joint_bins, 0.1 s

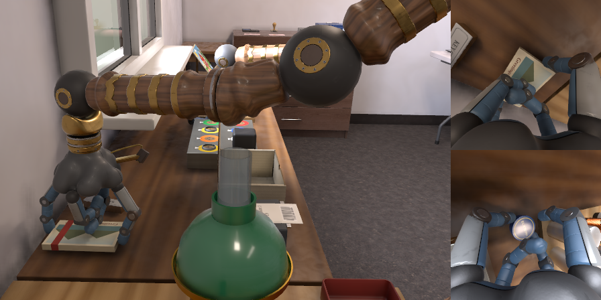R joints 28 39 -32 49 2 -57 124, 891 -491 28, 42 -28 -86, -54 -84 1, 52, tips 0 -42 178, 47 0 179, -4 29 187, 26 0 113. L joints 19 45 -36 45 25 -84 11, 823 300 28, 0 0 -100, -100 -8 0, 137, tips 0 59 178, -14 0 153, 0 -98 179, 26 0 113. Torso joints 449. Base. Camera 367 916 494, 27 -89 -37, -95 -30 2

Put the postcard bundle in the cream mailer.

133 124 127 143 131 119 119 49 128 123 130 128 128 128 127 128 128 128 128 128 132 124 128 144 126 119 134 160 128 128 128 128 128 128 128 128 128 128 128 128 128 128 128 128
